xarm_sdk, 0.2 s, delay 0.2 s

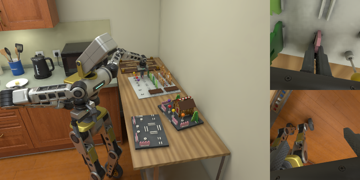R 288 -319 302, 0 0 -100, 0 -100 0, 110. L 11 767 35, -18 17 -97, -71 -70 1, 5. Base. Camera 851 -803 914, -44 74 -51, 87 49 -3
right.set_servo_cartesian([287.6, -318.8, 301.7, -180.0, 0.0, 0.0])
right.set_gripper_position(850)
left.set_servo_cartesian([10.6, 766.7, 34.7, 179.7, 14.2, -45.6])
left.set_gripper_position(40)
base.move(0.0, 0.0, 0.0)

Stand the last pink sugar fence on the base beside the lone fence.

left.set_servo_cartesian([10.3, 766.6, 47.7, 179.7, 14.2, -45.6])
left.set_gripper_position(2)
